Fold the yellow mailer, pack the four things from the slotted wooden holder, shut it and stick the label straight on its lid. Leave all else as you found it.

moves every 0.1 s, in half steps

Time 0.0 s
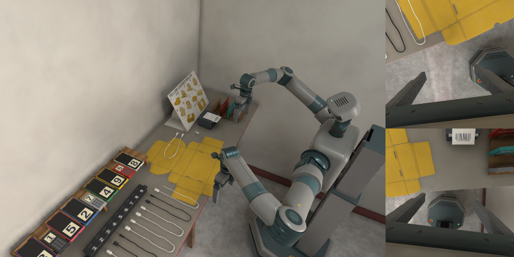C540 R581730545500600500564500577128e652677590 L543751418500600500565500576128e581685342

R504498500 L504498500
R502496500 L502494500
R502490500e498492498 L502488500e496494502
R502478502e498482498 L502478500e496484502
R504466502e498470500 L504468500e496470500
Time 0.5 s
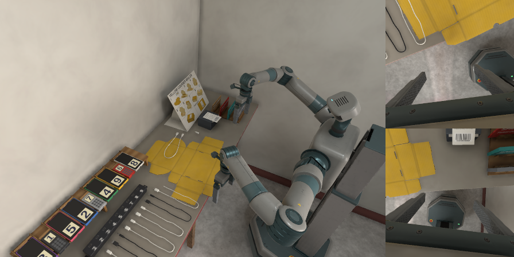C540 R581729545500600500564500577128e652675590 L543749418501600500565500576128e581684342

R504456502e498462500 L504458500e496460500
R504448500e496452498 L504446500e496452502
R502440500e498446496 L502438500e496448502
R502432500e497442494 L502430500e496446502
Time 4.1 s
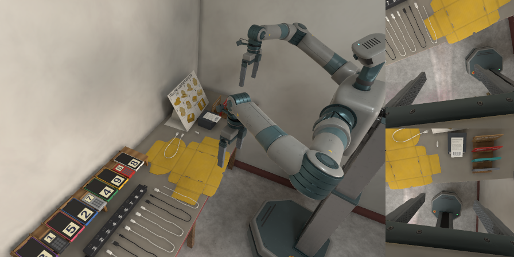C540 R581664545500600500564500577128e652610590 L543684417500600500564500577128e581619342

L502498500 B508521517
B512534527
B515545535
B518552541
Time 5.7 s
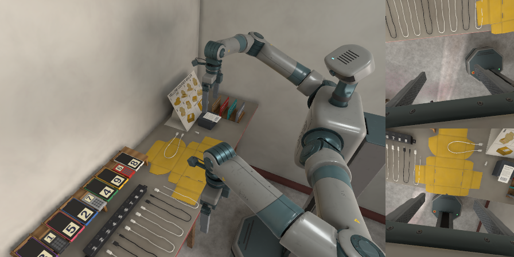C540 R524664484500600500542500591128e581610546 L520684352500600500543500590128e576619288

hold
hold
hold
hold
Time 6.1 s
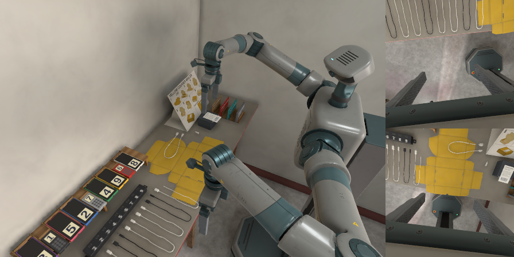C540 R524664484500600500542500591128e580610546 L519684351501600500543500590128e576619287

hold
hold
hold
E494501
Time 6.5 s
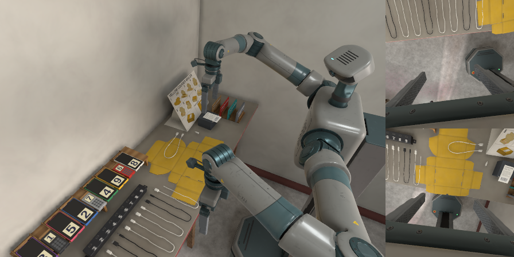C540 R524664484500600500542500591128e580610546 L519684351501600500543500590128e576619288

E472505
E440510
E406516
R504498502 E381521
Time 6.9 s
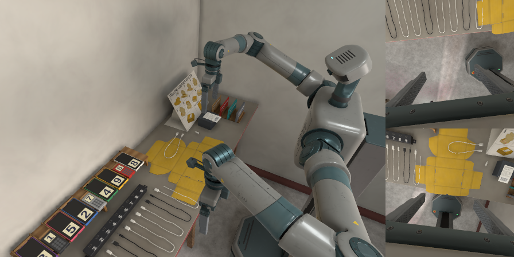C540 R524664484500600500542500591128e581610546 L520684351500600500543500590128e576619288

E371523
E377522
E400518
E434511
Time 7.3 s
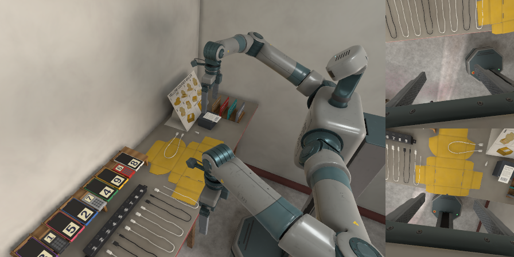C540 R524664484500600500542500591128e581610546 L519684351501600500543500590128e576619288

hold
hold
hold
hold
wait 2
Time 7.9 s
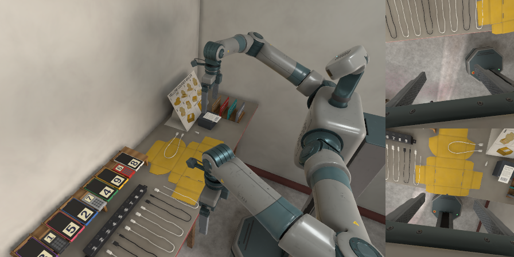C540 R524664484500600500542500591128e581610546 L519684351501600500543500590128e576619288

hold
R504498499
R506500495497502500500
R507502486492502499500
R509504480486504499500
R511506470482506497500e498514507
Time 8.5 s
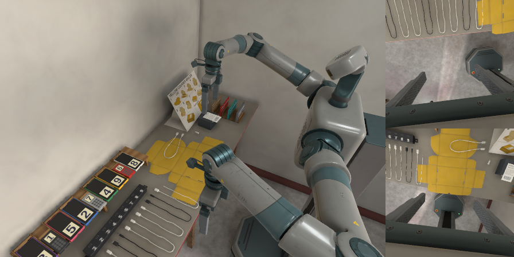C540 R524665482501600496544503590128e580612547 L519684351501600500543500590128e576619288

R515506459475510495500e499514508
R518504446471512493500e500516510
R520500437464514491500e499526514
R522496430460516489500e498532517
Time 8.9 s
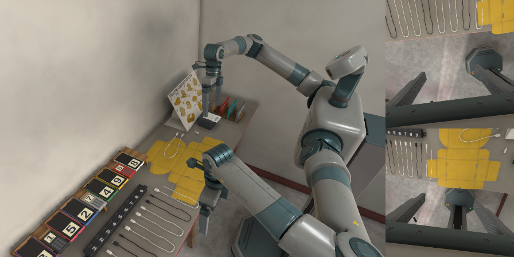C540 R526666474504598481550515586128e581614549 L519684351501600500543500590128e576619288

R523488424453520487500e499538521
R525480420449524482500e502540524
R525468414445528478500e503544526
R524454413441530473500e504548527
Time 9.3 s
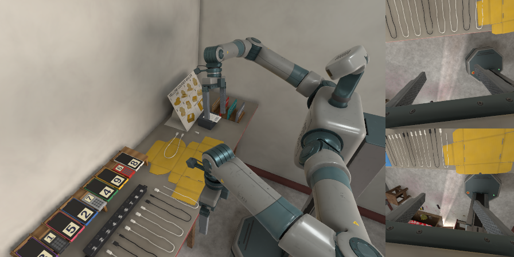C540 R530663460508588453563532571128e581620553 L519684351501600500543500590128e576619288

R521442415438534468500e506552529
R517426421433536462500e508556532
R511412429430540456500e512556534
R501396442428542451500e512562534
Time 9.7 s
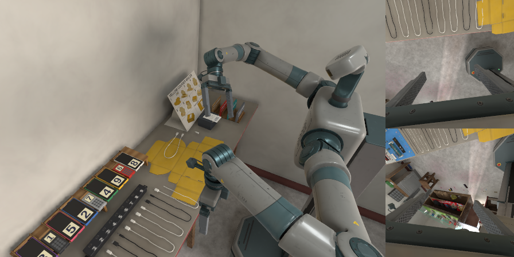C540 R532652445510562423582538542128e583628558 L519684351501600500543500590128e576619288

R488386458427544443500e515566534
R475378476425546437500e519568536
R460376499424546430500e522570536
R447378523422546424500e525574536
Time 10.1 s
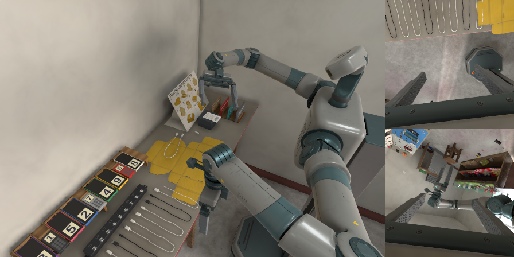C540 R529633440501522403599515505128e586638564 L519684351501600500543500590128e576619288

R431386549421544417500e524574532
R416402572420542413500e527578532
R405420592422542409500
R396446609422540406500
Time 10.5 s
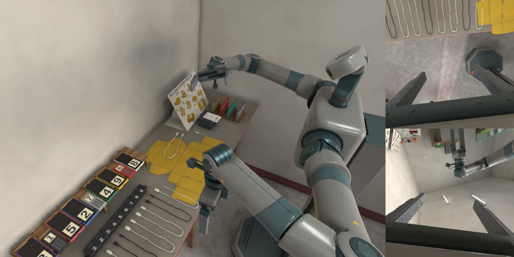C540 R515615450477483404591462484128e591649570 L519684351501600500543500590128e576619288

R393474622424540405500
R394504629425538406500
R399532632428536406500
R408560628432534408500
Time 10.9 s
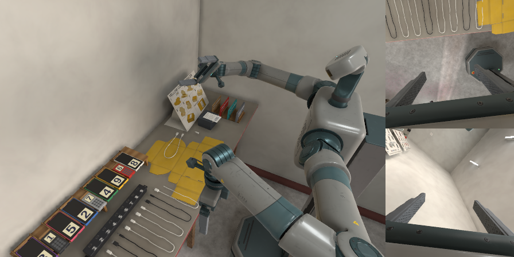C540 R496614470442468425552415495128e597660575 L519684351501600500543500590128e576619288

R421586617437534412500e525564508
R436608605444532414500e520566502
R453626591450530414500e516566497
R468638578455528418500e513562494
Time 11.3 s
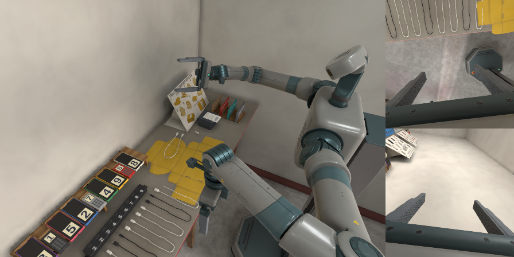C540 R483630489416484447504403523128e601670576 L519684351501600500543500590128e576619288

R484644565459528419500e509554492
R497646557465528423500e504554486
R510646549467526426500e504558483
R519646544471526430500e501558479
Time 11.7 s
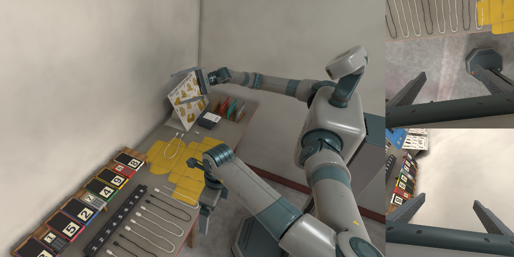C540 R481655499409515462467418546128e603680575 L519684351501600500543500590128e576619288

R527646542471528433500e501558476
R534642544473532436500e500560472
R538638549472536438500e500562469
R542636554472542440500e502564467
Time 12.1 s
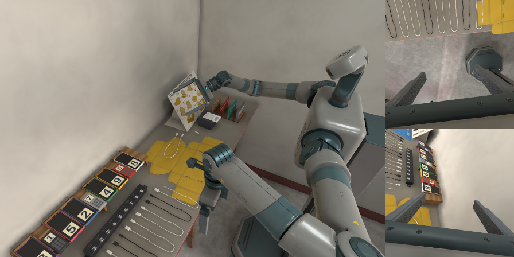C540 R486680507415544473450444566128e604690570 L519684351501600500543500590128e576619288

R547634557471546443500e503564466
R552632563473552445500e506566464
R557630569474556449500e511566463
R563628570475562451500e513564463
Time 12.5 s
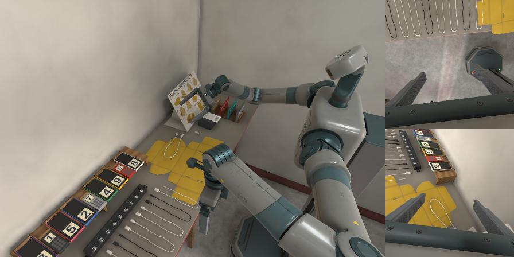C540 R494704517427567486458473587128e606702565 L519684351501600500543500590128e576619288

R566622570476564455500e516560466
R566612565478564461500e516556466
R565602560482560466500e519550469
R566590555485558469500e517544470
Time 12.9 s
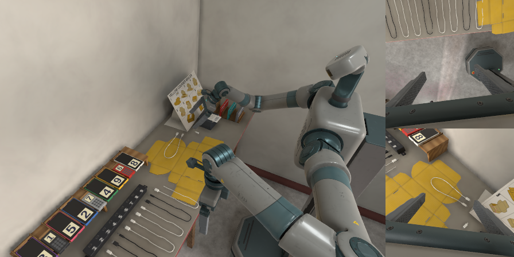C540 R505724528443582499489493599128e610712560 L519684351501600500543500590128e576619288

R564580549487554472500e515538474
R560570541490548475500e514534476
R555562535492542478500e512530480
R551550530495538481500e512526483
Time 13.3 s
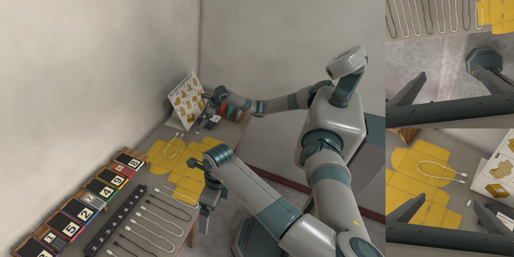C540 R515737536457590508518500598128e613719556 L519684351501600500543500590128e576619288

R546544524496532485500
R538532521498528488500
R531526516498522491500
R522516511498516494500
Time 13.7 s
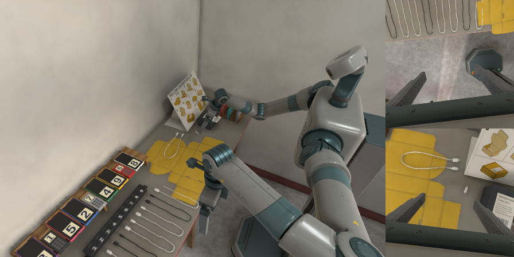C540 R522744539466593513535500594128e615722554 L519684351501600500543500590128e576619288

R515510506499508496500
hold
hold
hold
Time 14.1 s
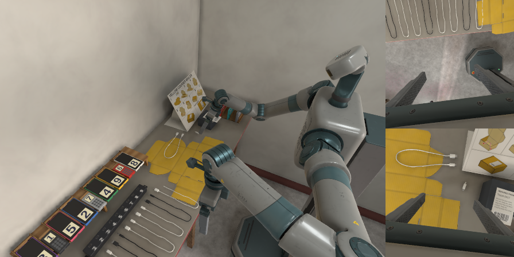C540 R523745540469594513539500592128e616723553 L519684351501600500543500590128e576619288

hold
hold
R504498502
R505496503
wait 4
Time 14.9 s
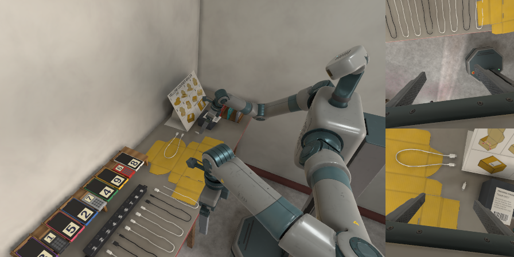C540 R524745540469594513539500592128e616723553 L519684351501600500543500590128e576619288

L503500500
L501504502500502500500
L497510503502506499500
L493518504503508500500e482536497
L488528505504512499500e476548496
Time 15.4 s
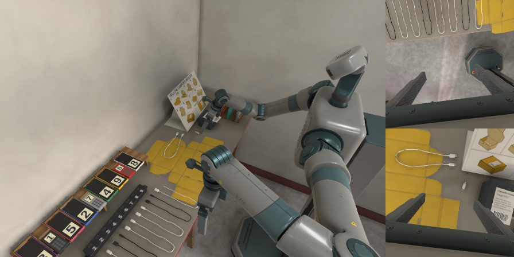C540 R524745540469594513539500592128e616723553 L519686351501600501545499589128e575621287

L485536507504514499500e472558497
L482542510504518499500e467562501
L480550514504520499500e464574501
R503498500 L478556521504524499500e459588503
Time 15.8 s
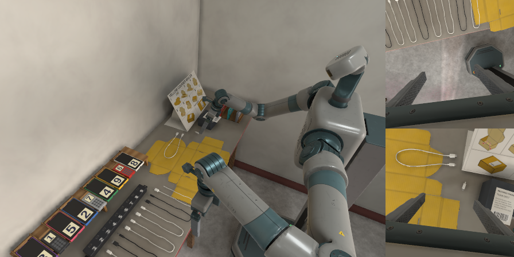C540 R524745540469594513539500592128e616723553 L515693353502600504554496584128e570631287

L475564526506526498500e451592512
L473570533506530498500
L472576541506532498500e442608524
L471578553506536501500e440614534
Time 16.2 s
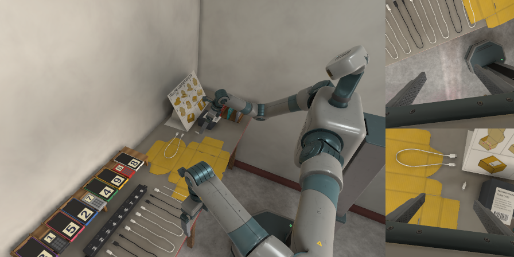C540 R524745540469594513539500592128e616723553 L510705358505600507567492574128e562646289

L471580563506538501500e438614544
L472580570504540502500e437610552
L474580579504542502500e436604561
L476578587504544502500e433602573
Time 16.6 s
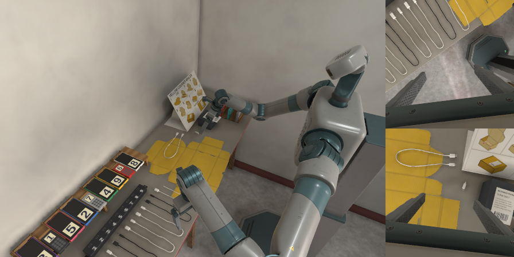C540 R524745540469594513539500592128e616723553 L504719369507599509582490556128e552665297

L478576596503548503500e434598580
L480570605503548503500e435594590
L484564609501548504500e437586596
L488558614501548504500
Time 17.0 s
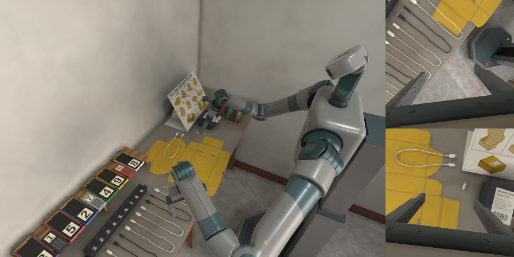C540 R524745540469594513539500592128e616723553 L500732386508599508595489530128e541681311

L491552614499548506500
L495544616499548506500
L498538613498546507500
L501530611498544507500
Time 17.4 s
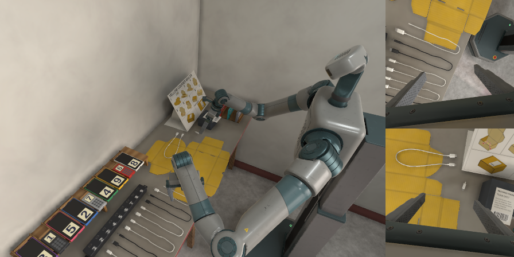C540 R524745540469594513539500592128e616723553 L499741406508600505600492502128e532692329

L503524604498540510500
L505518597499538508500e470536595
L507514590499534508500
L507510580498532507500
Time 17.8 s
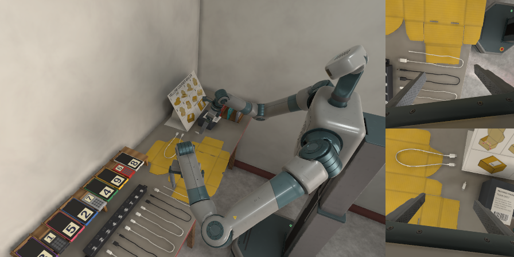C540 R524745540469594513539500592128e616723553 L499745423504600502598496479128e526698344

L506506570498528507500
L507504559498522507500
L507500546498518504500
L505500535498512504500e495510541
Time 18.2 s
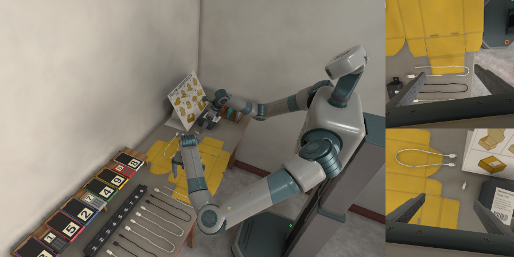C540 R524745540469594513539500592128e616723553 L499746434501600500594499465128e523700355

L505498522500508503500
hold
L503498503
hold
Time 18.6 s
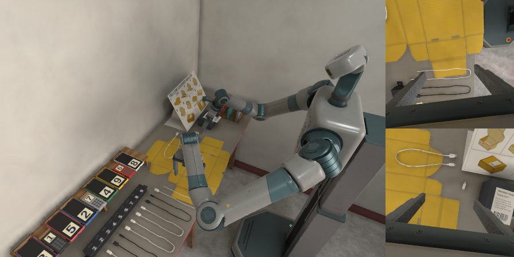C540 R524745540469594513539500592128e616723553 L500746437500600500592500461128e523701358

hold
hold
hold
L504496499
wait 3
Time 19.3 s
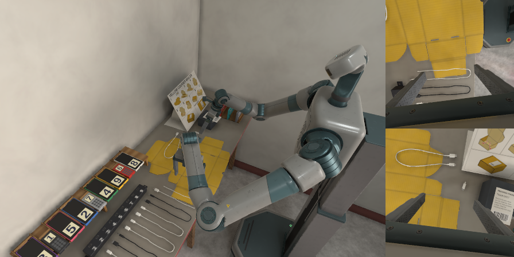C540 R524745540469594513539500592128e616723553 L500746437500600500592500461128e523701358

R481530502500502500460 L504534499500500500462e499496496
R463562505500502500460 L506570498e504504492
R460590505500500500460 L505594496
R469596507500500500460 L501596494500502500500
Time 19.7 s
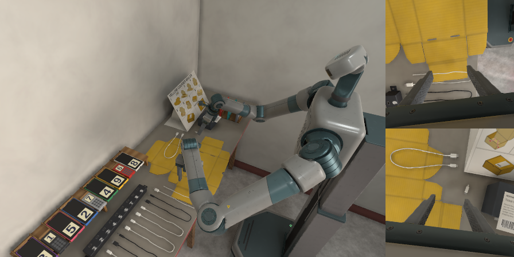C540 R518755541469594513539500592062e615724551 L500757437500600500592500461090e524702356

R482598507498500501460 L501592494
R488594507500500503460 L502586493
R494582505500500503464 L503572495
R497564503501500502500 L502556499
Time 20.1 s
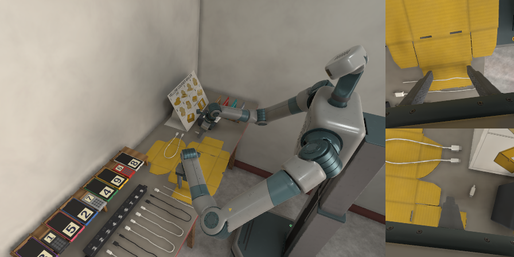C540 R516771542469594513539500592000e618728548 L500772436501600500592499461090e528707355

R500546500 L500540500
R503534500 L502530499
R503518500 L502518499
hold
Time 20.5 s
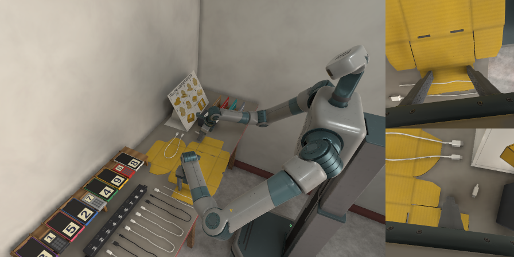C540 R516776542468594513539500592000e619730546 L500776436500600500592500461090e529709355

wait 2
L502504499
L502498496
L496496483
L489496468
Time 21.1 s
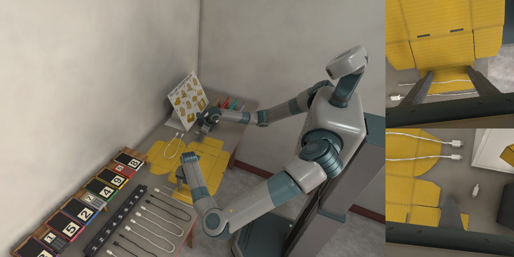C540 R516776542468594513539500592000e619730546 L499776434500600500592500461090e529709355

L483496454
L482496453
L482496453
L483494457
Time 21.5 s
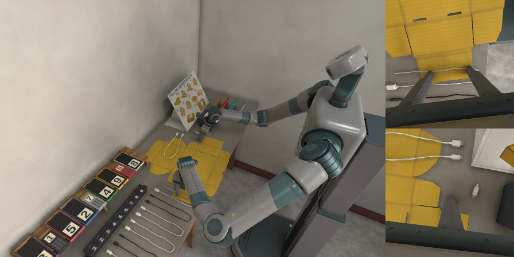C540 R516776542468594513539500592000e619730546 L496775426500600500592500461090e530707349

L490482475
L498470494
L502472506
hold
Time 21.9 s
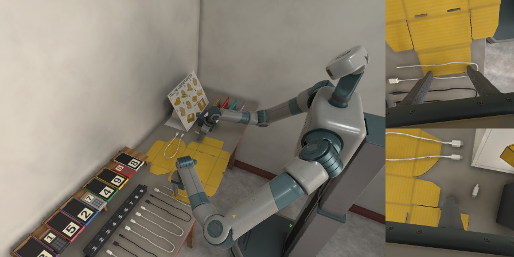C540 R516776542468594513539500592000e619730546 L495772424500600500592500461090e529704346

hold
hold
hold
L475488536505500512460
L451478572510500525460
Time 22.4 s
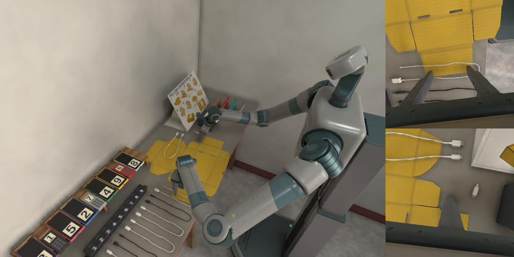C540 R516776542468594514539500592000e619730546 L493771427497600502592503461072e529704347

L429472600514500535460
L426476602514500535460
L428498588510500528460
L435522566507500518482
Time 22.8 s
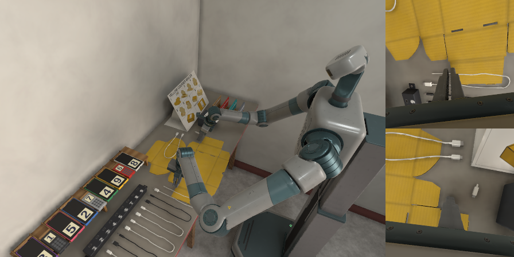C540 R516776542468594513539500592000e619730546 L481768443479597508590522462000e526706357

L461542540505500509500
L485546520
L502534506
hold
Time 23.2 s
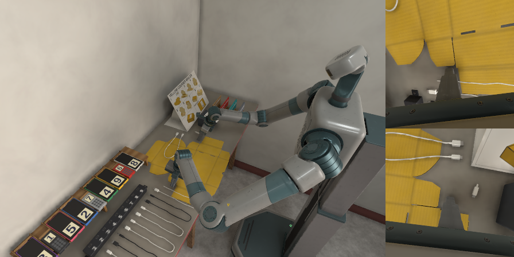C540 R516776542468594513539500592000e619730546 L477775447477597510589525462000e527709362

hold
hold
hold
R509504485 L508502504
R515502474 L516502507
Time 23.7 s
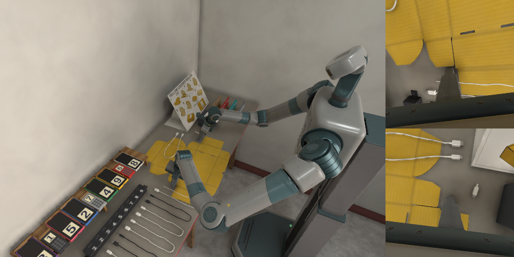C540 R516776542468594514539500592000e619730546 L478776447476597510589526462000e527709362

R527502486 L529502520
R538500508 L538502533
R545500533 L545502546
R546502543 L543502545
